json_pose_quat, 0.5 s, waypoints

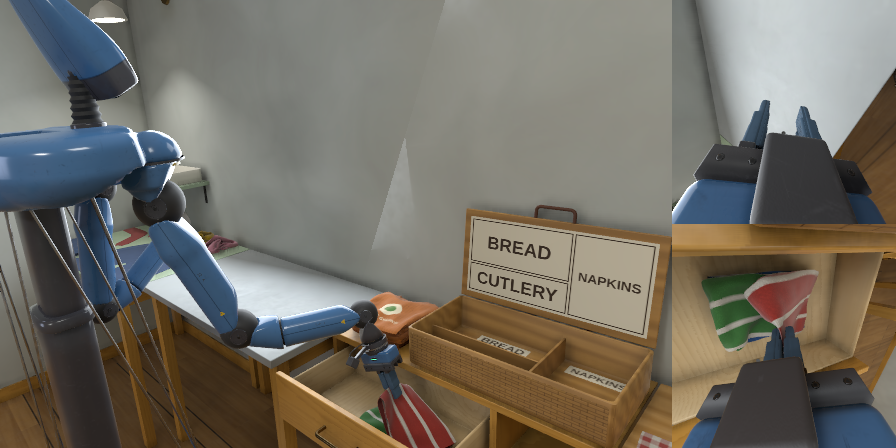R 475 -550 773, 7 -36 -93, 12 -92 37, 6. L 426 267 930, 56 0 -83, -83 0 -56, 40. Base. Camera -356 -1269 1547, 66 71 -27, 72 -69 -7
{"right": {"position": [0.475, -0.550, 0.773], "rotation": [0.186, 0.980, 0.064, 0.023], "gripper": 0.006}, "left": {"position": [0.426, 0.267, 0.930], "rotation": [0.210, -0.675, 0.676, -0.208], "gripper": 0.040}, "base": [0.000, 0.000, 0.000]}

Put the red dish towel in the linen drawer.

{"right": {"position": [0.475, -0.513, 0.729], "rotation": [0.174, 0.984, 0.044, 0.014], "gripper": 0.000}}
